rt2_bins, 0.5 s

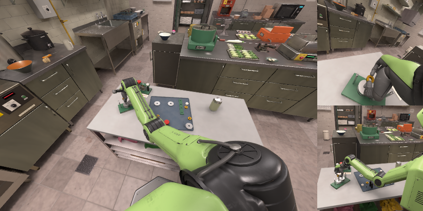R 712 -76 90, 1 18 -98, 100 -6 0, 8, tips 18 30 107, 18 62 108, 6 44 63, -10 43 56. Head -28 49. Camera 119 -37 633, 58 -31 -75, -48 -88 0

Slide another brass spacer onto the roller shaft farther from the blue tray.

0 128 127 118 128 128 127 255 128 128 128 128 128 128 128 128 128 128 128 128 128 128
